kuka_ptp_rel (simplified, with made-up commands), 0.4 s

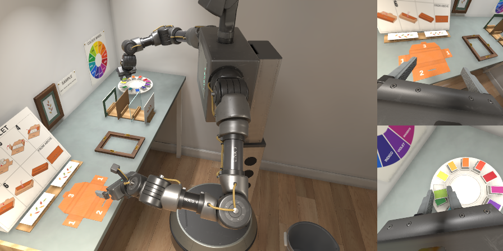R joints 63 59 -76 80 -71 -48 -12, 555 -609 89, 27 -53 -80, -89 -45 0, 33. L joints 0 56 -3 114 -48 -6 -126, 497 342 141, 61 -58 -54, -70 -72 -2, 110. Torso joints 790. Base. Camera 288 1065 961, -8 -79 -61, -100 8 3

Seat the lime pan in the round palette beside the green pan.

R: PTP_REL {A1 0.98, A2 -7.88, A3 0.39, A4 -17.59, A5 -0.27, A6 0.06, A7 2.39}
R: GRIP(27.4)
L: PTP_REL {A1 -0.16, A2 0.05, A3 0.11, A4 0.21, A5 0.05, A6 -0.07, A7 0.07}
